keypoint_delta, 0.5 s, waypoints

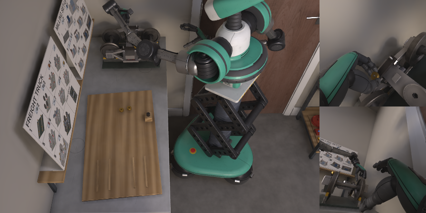R 132 1209 1430, -98 15 -12, -17 -95 25, 96, tips 15 -12 123, 21 106 124, 4 106 125, -13 107 122, -28 104 102. L -210 1157 1474, 1 100 0, -31 0 -95, 14, tips 20 -32 124, 24 -62 125, 5 -60 124, -10 -43 56, -22 -41 51. Base. Camera 1299, -1 79 61, 100 1 0

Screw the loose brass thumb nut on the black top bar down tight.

R500500499500499500500499499t500500500i500500500m500500500r500500500l500500500 L501499498507501512490501488t493474489i497513495m500509495r500500500l501501501 B500500500
